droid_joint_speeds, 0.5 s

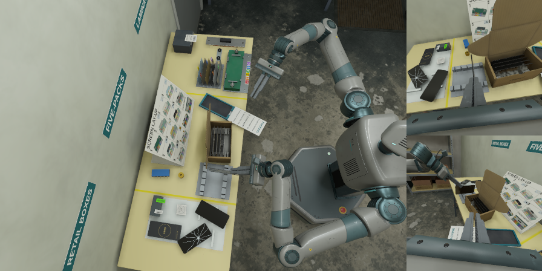R joints 79 87 -54 122 -63 52 -15, 534 -331 227, 56 67 -50, 77 -64 0, 6. L joints 84 21 -66 118 -132 100 69, 665 13 139, 70 -16 -69, -22 -98 0, 2. Torso joints 504. Base. Camera 734 263 1360, 5 -34 -94, -100 6 -7

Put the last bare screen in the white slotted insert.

[0.00, 0.00, 0.00, 0.00, 0.00, 0.00, 0.00, 0.94, 0.09, 0.14, 0.09, -0.07, 0.37, -0.40, -0.53, 1.00, -0.001, 0.000, 0.000, 0.000]
